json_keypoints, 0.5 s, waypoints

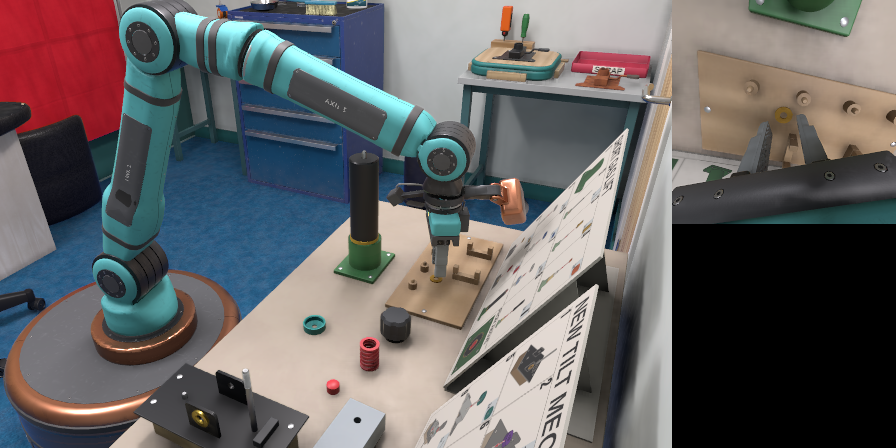R 797 -126 43, 0 0 -100, -13 99 0, 32. Camera 781 -970 606, -18 85 -50, 98 19 -3
{"arm": {"points": [796.9, -126.1, 163.0, 800.8, -151.6, 43.0, 794.1, -100.5, 43.0]}}

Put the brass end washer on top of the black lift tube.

{"arm": {"points": [796.6, -126.5, 140.9, 800.6, -152.0, 20.9, 793.9, -100.8, 20.9]}}
